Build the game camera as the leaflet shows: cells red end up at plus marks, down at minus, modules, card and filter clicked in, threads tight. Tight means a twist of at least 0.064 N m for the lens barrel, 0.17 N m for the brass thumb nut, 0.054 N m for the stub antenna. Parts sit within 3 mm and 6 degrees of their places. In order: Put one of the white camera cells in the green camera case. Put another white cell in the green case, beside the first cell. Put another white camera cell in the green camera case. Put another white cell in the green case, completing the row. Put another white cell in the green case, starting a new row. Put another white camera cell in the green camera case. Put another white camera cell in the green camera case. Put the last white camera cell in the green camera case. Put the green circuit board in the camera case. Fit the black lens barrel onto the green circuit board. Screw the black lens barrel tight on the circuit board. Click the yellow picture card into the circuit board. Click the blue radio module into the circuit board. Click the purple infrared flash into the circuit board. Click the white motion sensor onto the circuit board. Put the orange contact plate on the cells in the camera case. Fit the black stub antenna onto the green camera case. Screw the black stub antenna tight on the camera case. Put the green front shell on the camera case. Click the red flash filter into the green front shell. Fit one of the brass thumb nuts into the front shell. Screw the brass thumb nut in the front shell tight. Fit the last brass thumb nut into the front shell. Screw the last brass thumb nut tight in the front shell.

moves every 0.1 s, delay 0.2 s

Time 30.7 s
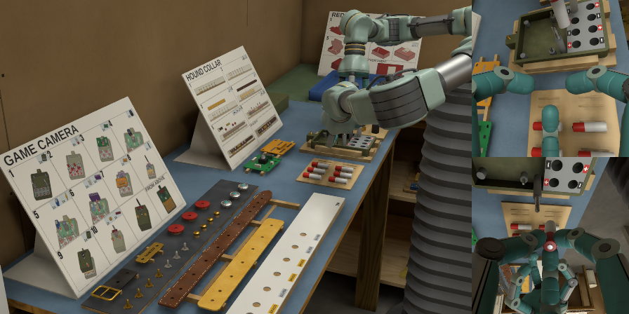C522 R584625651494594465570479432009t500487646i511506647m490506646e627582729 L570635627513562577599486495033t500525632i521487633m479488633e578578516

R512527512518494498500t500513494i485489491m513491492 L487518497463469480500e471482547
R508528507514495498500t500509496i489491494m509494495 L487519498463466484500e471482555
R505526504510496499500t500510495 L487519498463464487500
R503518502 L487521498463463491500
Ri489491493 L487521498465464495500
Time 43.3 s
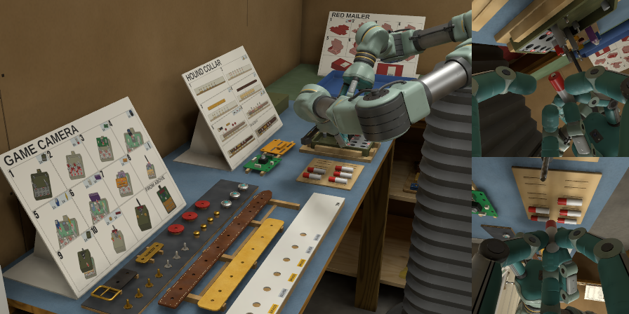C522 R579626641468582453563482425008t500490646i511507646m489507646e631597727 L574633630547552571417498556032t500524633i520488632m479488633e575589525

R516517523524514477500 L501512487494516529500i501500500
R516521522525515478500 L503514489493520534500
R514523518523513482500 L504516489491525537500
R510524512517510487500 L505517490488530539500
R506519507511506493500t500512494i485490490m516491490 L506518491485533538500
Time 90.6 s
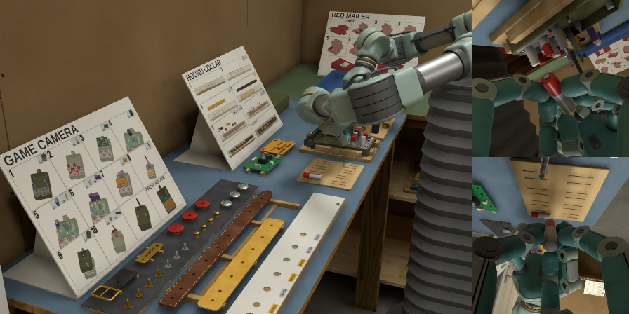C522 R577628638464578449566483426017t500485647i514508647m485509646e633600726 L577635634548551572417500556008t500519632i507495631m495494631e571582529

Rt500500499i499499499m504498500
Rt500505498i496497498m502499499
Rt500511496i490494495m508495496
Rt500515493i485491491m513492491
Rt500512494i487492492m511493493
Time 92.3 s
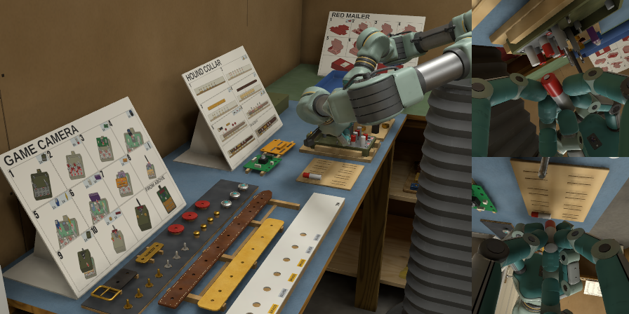C522 R577628638464578449565483426009t500488647i510507647m488507646e633600726 L577635634548551572417500556014t500522632i510493632m493492631e571582529

Li503499501
hold
hold
R502498501501499500500 L501498499
R505494505502497501500 L497494493
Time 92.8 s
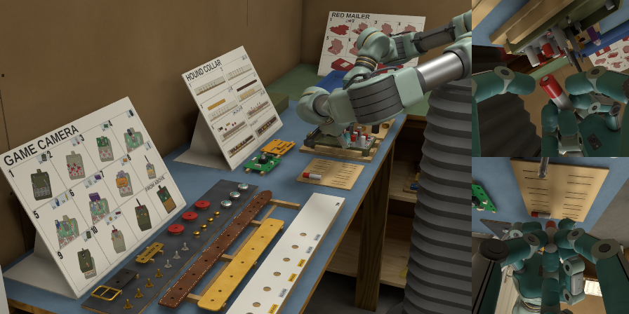C522 R578628638464578449566483426009t500488647i511507647m489507646e633600726 L577635634548551572417500556031t500524632i521488633m481488632e571582529

R509489510505494502500 L492489486500501501500
R515490515511488503500 L487491480499503508500
R519493518517481504500m510492493 L485496478498507516500t500502500i501499500m498499500
R521498519523472505500 L483505477496513526500
R522502520526466504500 L483511477494518533500
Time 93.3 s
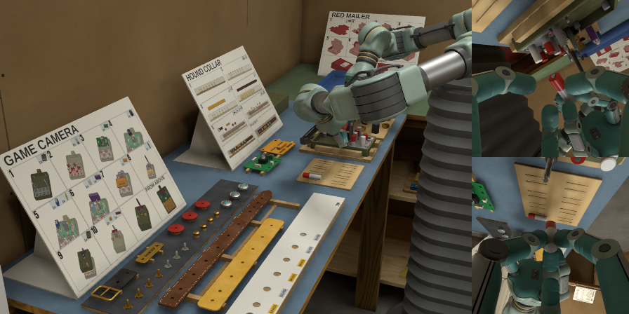C522 R581626641467582453573490432009t500489647i510507647m489507646e633596729 L573633629547553570418496558031t500523632i520488633m480488632e572580526

R522505520527462503500 L482515478493523538500i501500500
R521506519527461501500t500512494i487491492m512491493 L484516478491527539500
R519506517523463500500t500513493i486490491m513490492 L484517479489531539500
R517507514520466498500t500515493i484489490m515489491 L485517481486533537500e488477518
R516509513517469497500t500513493i487491491m512491492 L485518481484535535500e487478522
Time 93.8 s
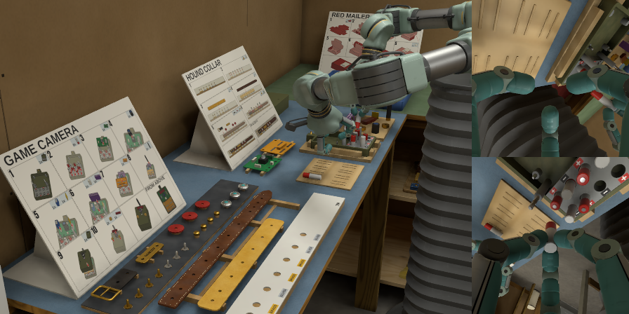C522 R589628649480594471596512473009t500488647i510507647m488507646e628577731 L566639619534577554445469578034t500525632i521487633m478487632e571572525

R514511512515471496500t500511495i489492493m510492494 L484518481482536532500e486479526
R512513511513474495500 L484520480481536529500e486483528
R511516509511476495500 L483521479480534525500e487487530
R508518506509480496500 L484519480483529519500e490491525
R506520503507485497500 L486515483486522513500e492494521
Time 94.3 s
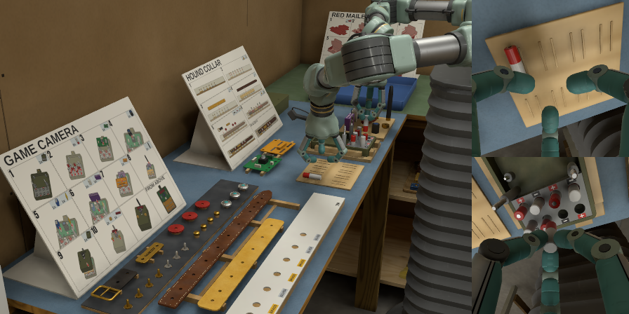C522 R596634656495600493596507527009t500488647i510506647m488507646e622566727 L557649608505598519516481597034t500525632i522487633m478487632e567563533

R503514501504492498500 L492509489492512508500
L497503495496505504500
hold
hold
hold
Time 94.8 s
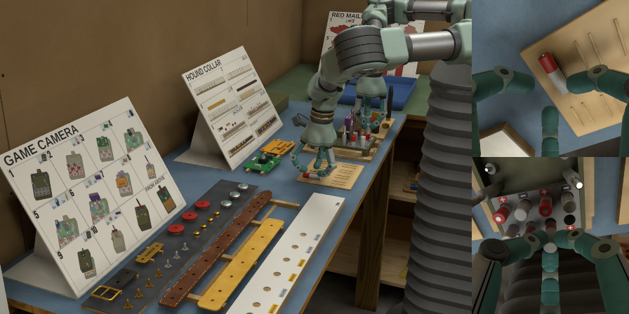C522 R598640657500600500590500544009t500488647i510506647m488507646e619565722 L551655602492600504541500591034t500525632i522487633m478487632e564560540

L502499501
L502501501
R501500501 L502503501
R501500501499499501500 L502505500
L502506500
L502506500
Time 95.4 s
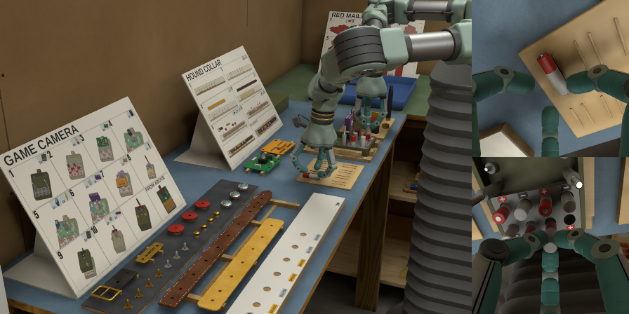C522 R598640657500600500590500543009t500488647i510506647m488507646e619565722 L552656602492600504541500591034t500525632i522487633m478487632e564560540

R501499500499500500500 L502506500
R501500500 L501505500500501500500
R501500501499500501500i490491494 L501505500
L501504501
hold
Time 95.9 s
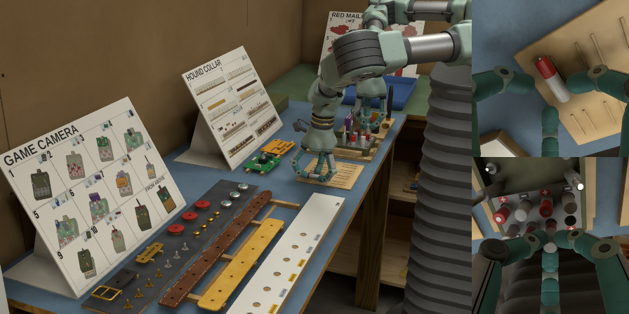C522 R598640657499600499590501544009t500488647i510506647m488507646e620566723 L552659602492600504541500591034t500525632i522487633m478487632e564562541

R501500500
R501502500
R501504500
R502505501
R502505501
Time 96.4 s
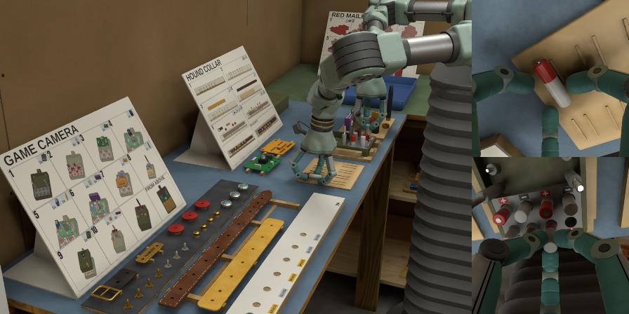C522 R598641657498600498590502544009t500488647i511506647m488507646e620566723 L552660602492600504542500591034t500525632i522487633m478487632e563563541

R502505501 L502498500
R501505500
R501505500
R501505500
R502505501
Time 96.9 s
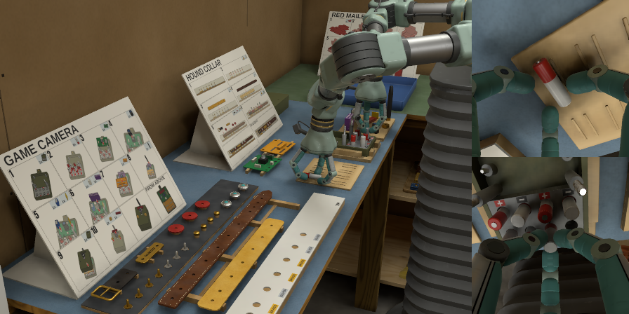C522 R598644657498600498590502544009t500488647i511506647m488507646e620568723 L552660602492600504542500591034t500525632i522487633m478487632e564563541

R502504501
hold
hold
Rt500508496i492494496m508494496 L501500500
Rt500502499i498498499m502498499 L501501500t500495500i496502500m503502500
Rt500499500i501500500m499500500 Li495503500m504503500
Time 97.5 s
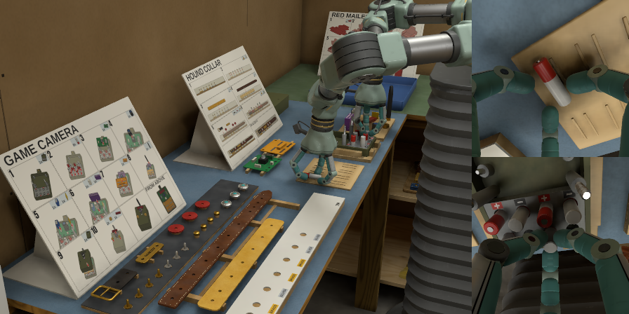C522 R598646657498600498590502544009t500488647i511506647m488507646e620570723 L552660602492600504542500591034t500525632i522487633m478487632e564563541

Rt500498500i502501500m498501500 L501500501t500495500
Rt500497500i503502500m497502500 Lt500501500i495503500m504502501
Rt500496500i504502500m497502500 Li495503500m504502501
Rm497502500
Rt500497499i502501500m499500500 Li495503500m504502501
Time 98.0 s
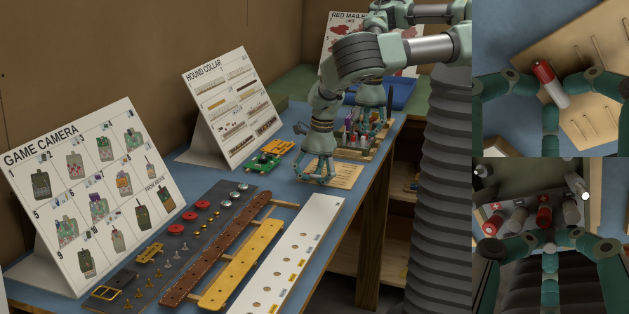C522 R598646658498600498590502544013t500486648i512507647m487508646e620570723 L552661602492600504542500591026t500522633i517490633m482490632e563564541

Rt500499499m501500500 Li495503500m504502500
Li495503500m504502500
Rm501500500 Li495503500m504502500
Li495503499m504502500
Li495504499m504502500
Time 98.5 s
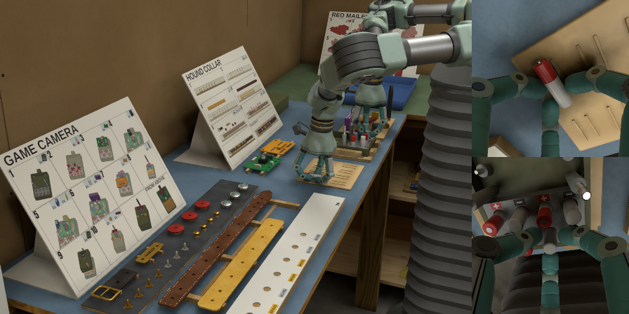C522 R598646657498600498590502544020t500482647i516509647m485509646e620570723 L552661602492600504542500591017t500524633i510494633m488493632e563564541

Lm504502500
Li496503499m502501500
Lt500494498i496504496m503502497
Lt500491496i492506492m507504494
Lt500488494i489508489m510506491
Lt500489495m509507492
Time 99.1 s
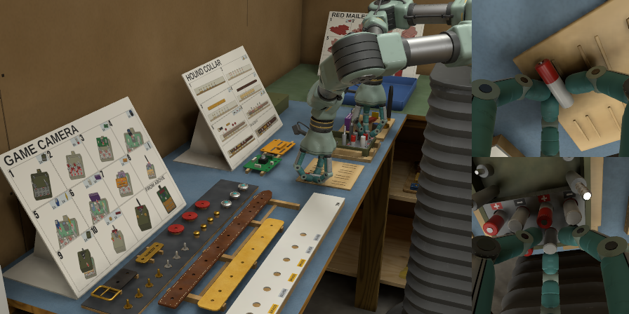C522 R598646657498600498590502544019t500482647i516509647m485509646e620570723 L551661602492600504542500591012t500524633i506495634m492495633e563563541

hold
Li491509491
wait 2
R501497500 L502497500
R501490500499501500500 L503489500500501500500
R500481499498503500500t500497500i503502500m497502501 L504479502502504500500
R497475497495511500500 L509471510508512500500t500488494i489508491m510506492
R493475494492519500500m497501500 L514470519515522500500t500490495
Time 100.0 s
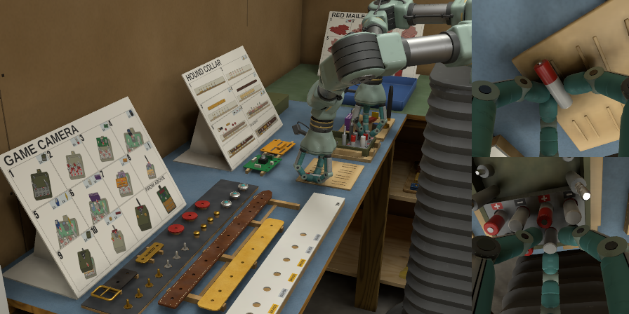C522 R598645657499600498590502544019t500482647i516509647m485509646e620570723 L552660602493600504542499591009t500522633i505495632m493496632e564563541

R487477491487528499500 L519473526522531500500
R483479489484535497500 L520476530527537503500
R480480489481540494500 L521479530530539506500
R480481488479542492500 L520481530531539510500
R481482489479541490500 L520483528531535513500e511513481
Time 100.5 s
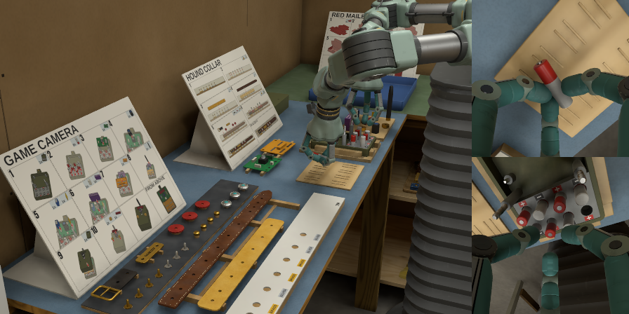C522 R593635654497599484599505514026t500479647i518511647m482510646e623570727 L558649611498596529570481569007t500520632i505496632m493496632e567561531

R482484488480539489500 L520484528531532515500e509515486
R482484488481536487500 L520485528530529517500e508519488
R481484487481533486500 L520485529530526518500e509531490
R481484487482529486500 L519485528527521518500e509537494
R483485488485524488500 L518485527523516516500
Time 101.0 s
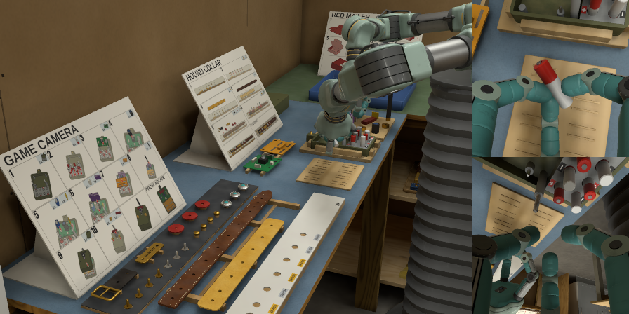C522 R584628648494591458588485455026t500479647i518511647m482510646e628582730 L566641624508573568597478512007t500520632i505496632m493496632e572566522

R487488491490517491500 L515487521516511512500
R493492495 L511492513509506507500
hold
R501498500499501500500
hold
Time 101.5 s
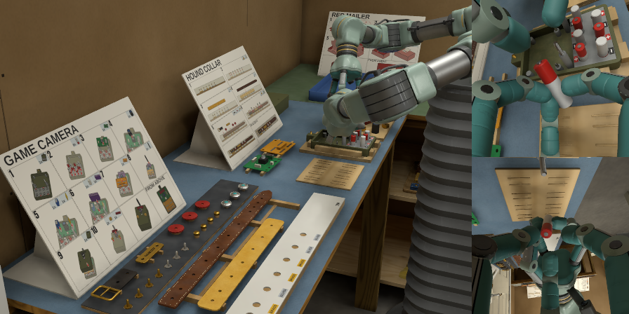C522 R576622643491582443565461434026t500479647i518511647m482510646e628589727 L573635635513552585599499485007t500520632i505496632m493496632e575578521

hold
hold
hold
L503499501
hold
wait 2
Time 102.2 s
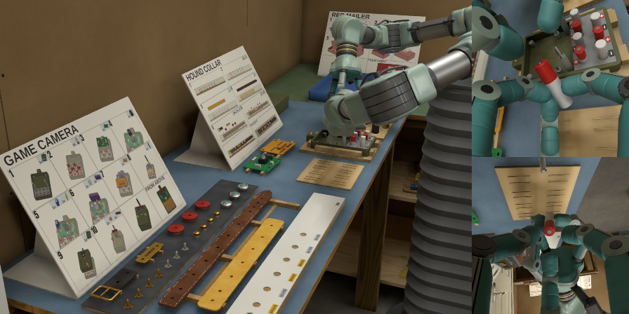C522 R576622643491581443564460434026t500479647i518511647m482510646e628589727 L573635635513551585599500485007t500520632i505496632m493496632e575579520

R501505496499499500500
R500511492498499499500
R500516489
R499516491498500499500
R500511494498500500500
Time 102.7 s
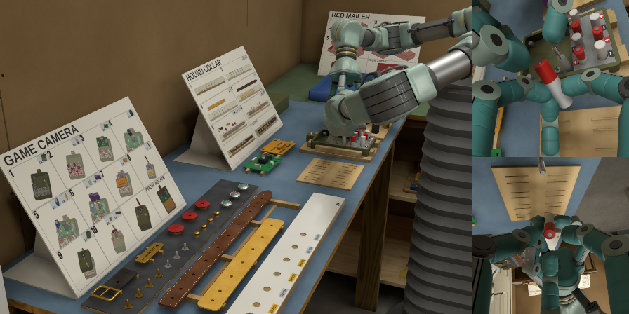C522 R576624641492581441564459435026t500479647i518511647m482510646e628591726 L573635635513551585599500485007t500520632i505496632m493496632e575579521

Rt500505500i495497499m503498500
Rm504498500
R502498500500500500500t500505500i495497500m504498500
Rt500505500i496498500m504498500
Rt500505500i496498500m504498500
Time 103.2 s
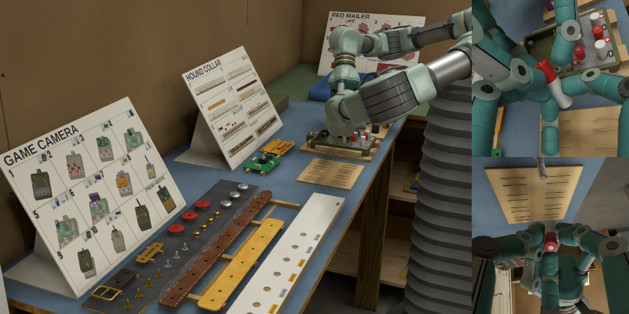C522 R576628639493580440564458436018t500483647i515508646m484509647e628594724 L573635635513551585599500485007t500520632i505496632m493496632e575578521

Rt500505500i495497500m504498500
Rt500500499i499500500m504498500
Rt500503499i498499499m502499499
Rt500508496i492495495m507496496
Rt500513494i486492491m512493492
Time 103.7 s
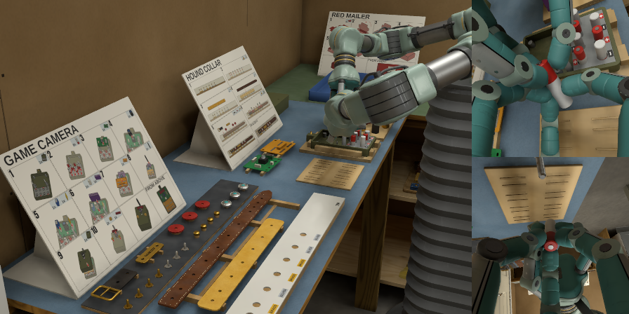C522 R576628638493580440564458436012t500486647i512507648m488507647e628594724 L573635635513551585599500485007t500520632i504496632m493496632e575579521

Rt500511495i487492493
Rm511494494
Rm510494494
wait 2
Lt500494496i496504494m505503495
Lt500499499i507498499m495497499
Lt500503500i514493500m488493501
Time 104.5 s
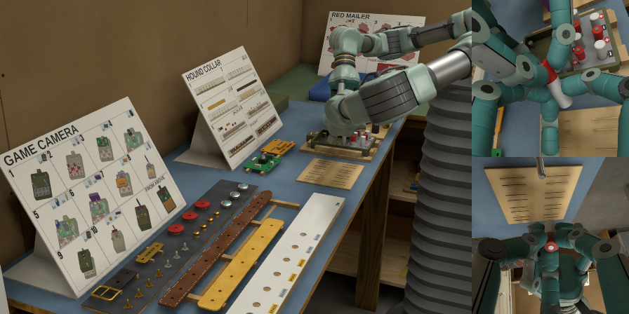C522 R576628638493580440564458436009t500488647i511507647m489506646e628594724 L573635635513551585599500485007t500520632i505496632m493496632e575578521

Li514494501m487494502
Lt500503501i513494501m488495502
Li506497501m494498501
Li502499500m498499500
R502498502 L502498500
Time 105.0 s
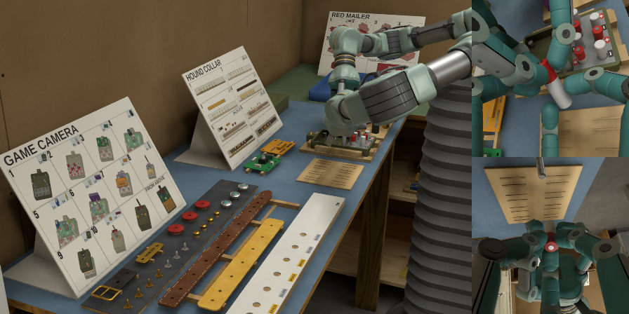C522 R576628638493580440564458436009t500488647i511507647m489506646e628594724 L573635635513551585599500485025t500522632i517490632m483490633e575579521

R505493508501502498500 L501493492
R510488516504505496500 L498489484499500499500
R523487527512513490500 L488491483495497496500
R535490534519522485500 L477497488489494492500
R540496536524528483500t500511494i487490491m512493493 L463507497479488487500
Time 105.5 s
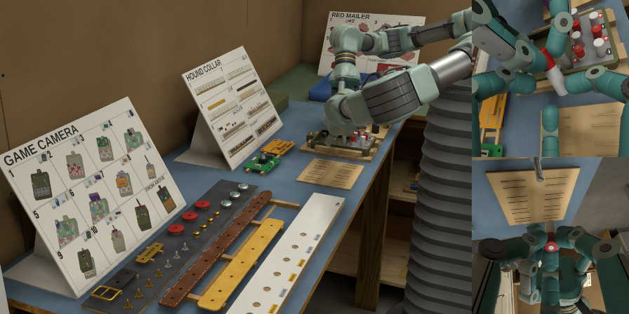C522 R576627640493580441563457435009t500488647i511507647m489506646e628593725 L573634634513551585599500485031t500524633i520488633m480488633e577578518

R539501534524530484500t500513493i485489489m514492491 L453515504470482483500
R534506529523529487500i484489489m515491491 L448519509464475481500
R530511525521527489500 L447519510461470482500e463463573
R526518520520524492500 L449519511460467485500
R522524516518522494500 L449519511460465489500
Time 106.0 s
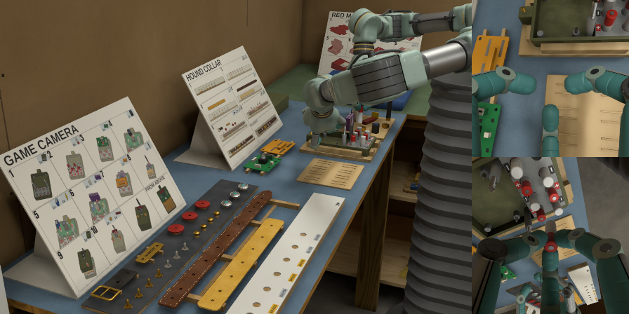C522 R592626656496596472522473406008t500488647i511507646m489506646e630581732 L556638630511574567597478508031t500524633i520488633m480488633e569569528

R516528511515517496500 L450520511463465493500
R510529506510513498500t500509495i489492493m510494494 L451520511466466497500
R505522502506508499500 L456519510472472500500
R503512501 L462516509479479502500
L475511506487487502500
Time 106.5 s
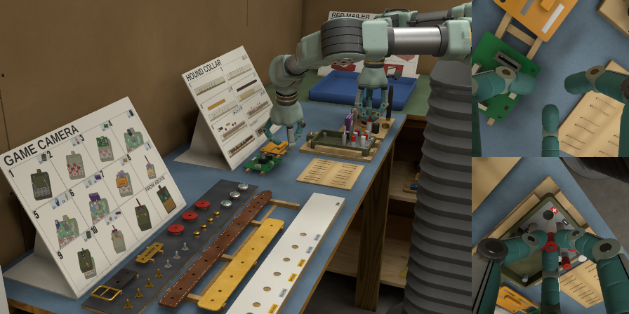C522 R600637663500600497490497401009t500488647i511507646m489506646e627581729 L533649634504598520573484566031t500524633i520488633m480488633e559559565

L488506502
hold
hold
hold
L502499500
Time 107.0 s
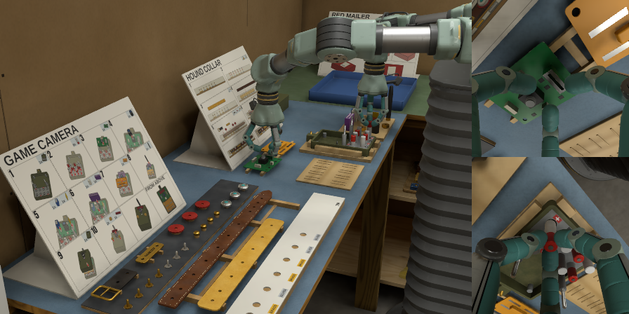C522 R601640664500600500486500401009t500488646i511506646m489506646e627582728 L522654636500600500558500581031t500524633i520488633m480488633e560562584

hold
hold
R500499499
hold
hold
hold
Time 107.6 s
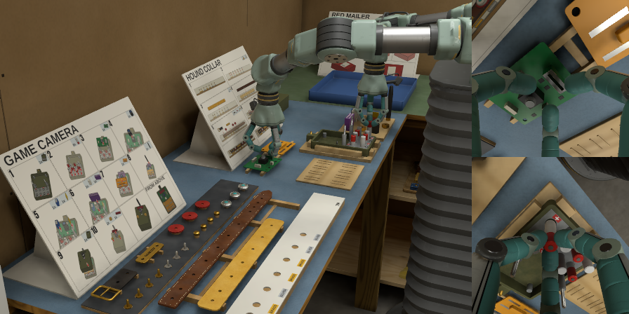C522 R601640663500600500486500401009t500488646i511506646m489506646e627582728 L522654636500600500559500581031t500524633i520488633m480488633e560563585

hold
R501499500 L502500500
R501500500 L502502500
L502505500
L502506499
L502506499
